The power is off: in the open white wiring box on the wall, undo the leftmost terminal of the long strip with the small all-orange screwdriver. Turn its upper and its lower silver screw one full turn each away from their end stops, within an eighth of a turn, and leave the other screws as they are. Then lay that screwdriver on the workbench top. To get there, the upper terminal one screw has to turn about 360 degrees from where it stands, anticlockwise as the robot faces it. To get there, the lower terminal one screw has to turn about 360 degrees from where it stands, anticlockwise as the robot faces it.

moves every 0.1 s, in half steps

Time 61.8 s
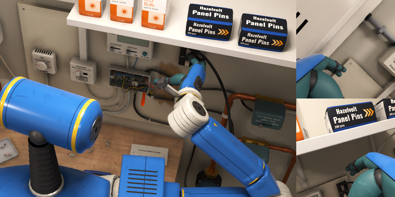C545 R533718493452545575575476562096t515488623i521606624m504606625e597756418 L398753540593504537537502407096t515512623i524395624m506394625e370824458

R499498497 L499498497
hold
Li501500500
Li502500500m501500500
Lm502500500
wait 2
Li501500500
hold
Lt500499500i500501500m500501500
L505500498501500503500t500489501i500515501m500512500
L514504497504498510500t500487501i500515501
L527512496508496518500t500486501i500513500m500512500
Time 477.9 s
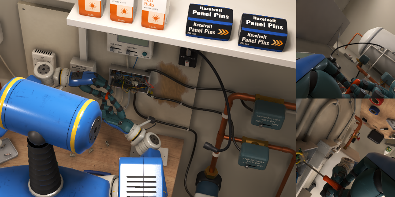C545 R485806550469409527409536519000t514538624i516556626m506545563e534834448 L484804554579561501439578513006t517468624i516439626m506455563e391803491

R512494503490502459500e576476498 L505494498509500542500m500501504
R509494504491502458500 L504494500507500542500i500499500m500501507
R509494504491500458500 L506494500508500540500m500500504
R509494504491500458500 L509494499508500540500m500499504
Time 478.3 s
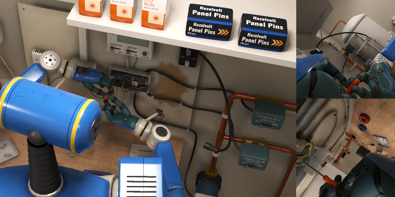C545 R485806550443424533424564516000t515538624i516556626m506545563e549828447 L484804554556583506418554517006t516469624i516438625m507457570e388792496

R509494504490502459500 L509496499510500541500m500500502
R509492504493502458500 L507496499509500542500m500500502e510434528
R509490504493502458500 L507494499509500542500m500500502
R507490503493502463500 L504496500507500537500m500500502
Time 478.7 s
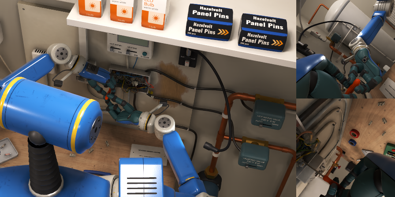C545 R485805549425444536444582512000t515538624i516556626m506545563e563819450 L485804554531594512406529520006t516469624i516438625m507456572e390780501

R505492504492502467500 L507496499506500533500
R505494504495500474500 L504498500505500526500
R504494506497500481500 L503498499503500519500
R502496505498502488500 L500500500
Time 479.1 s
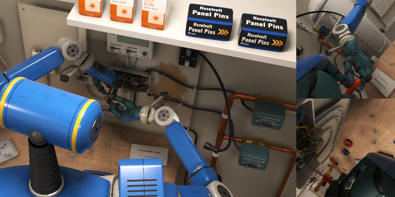C545 R486805549417460538460591508000t515538624i516556626m506545563e571809453 L485804554513598515403510521006t516468624i516438625m507456574e394773504

L500498500501500503500
hold
hold
R502496505 L497498501
hold
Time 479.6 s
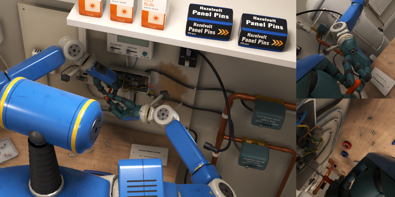C545 R486805549416462539462592508000t515538624i516556626m506545563e572808454 L485803554512598516403509521006t516468624i516438625m507456574e394772504

hold
Lt499496500i500505500
L498500499
Li501505500
Lt500497500
